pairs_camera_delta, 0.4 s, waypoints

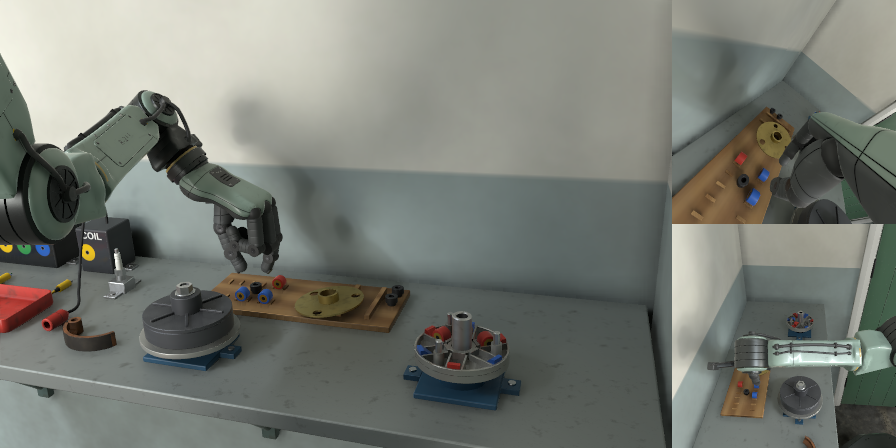R -127 58 1076, 11 94 33, 95 0 -32, 11, tips 19 35 149, 20 77 150, 8 52 89, -13 49 79. Base. Camera 493, -5 -94 -34

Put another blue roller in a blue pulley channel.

position x=-29 y=+0 z=+20 rotation rx=-0.6 ry=+1.2 rz=+0.4 grip=+1 thumb thumb_x=+0 thumb_y=+0 thumb_z=+0 index index_x=+0 index_y=+0 index_z=+0 middle middle_x=+0 middle_y=+0 middle_z=+0 ring ring_x=+0 ring_y=+0 ring_z=+0 | base forward=+0 left=+0 turn_left=+0.0
